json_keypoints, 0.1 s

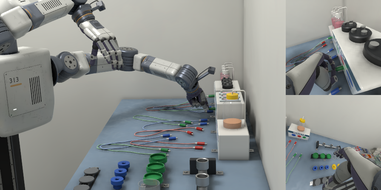R 441 75 346, 0 0 -100, 100 0 0, 96, tips 15 -12 123, 21 106 124, 4 106 125, -13 107 122, -28 104 102. L 426 686 32, 33 21 -92, 61 -79 3, 0, tips 17 -39 106, 22 -54 109, 7 -45 63, -10 -43 56, -22 -42 51. Base. Camera 1455 -973 614, -62 74 -25, 78 63 -5
{"right": {"points": [441.0, 75.3, 466.3, 383.3, 75.4, 346.2, 499.3, 75.5, 346.5], "thumb": [14.9, -12.0, 123.1], "index": [21.1, 105.6, 124.2], "middle": [3.9, 106.3, 125.3], "ring": [-12.6, 106.7, 121.6], "little": [-28.1, 104.4, 102.2]}, "left": {"points": [386.4, 660.6, 142.4, 431.6, 678.0, 32.1, 419.4, 693.9, 31.5], "thumb": [17.4, -38.6, 106.3], "index": [21.9, -53.7, 108.7], "middle": [6.8, -44.7, 62.8], "ring": [-9.8, -43.3, 56.4], "little": [-22.1, -41.9, 51.1]}, "base": [0.0, 0.0, 0.000]}

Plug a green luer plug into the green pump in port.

{"right": {"points": [444.6, 76.9, 465.0, 386.6, 76.9, 345.0, 502.6, 76.9, 344.9]}, "left": {"points": [394.6, 663.6, 144.0, 441.3, 681.0, 34.3, 429.3, 697.0, 33.6], "thumb": [18.2, -44.6, 103.2], "index": [20.4, -45.6, 104.1], "middle": [6.8, -44.7, 63.6], "ring": [-10.3, -43.1, 56.7], "little": [-21.7, -41.8, 51.4]}}
